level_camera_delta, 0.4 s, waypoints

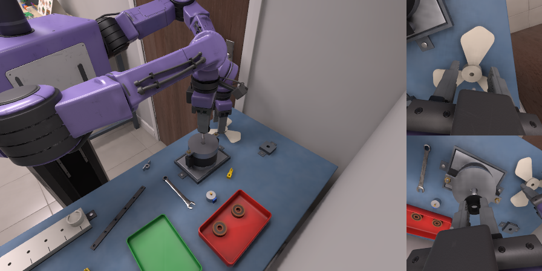R 8 384 459, -1 100 1, 20 -1 98, 20. L 67 504 611, 0 100 0, -25 0 97, 49. Base. Camera 544, 1 68 73, 100 -1 0

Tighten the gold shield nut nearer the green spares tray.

R499500500500500500480 L500502500500500500500 B500500500
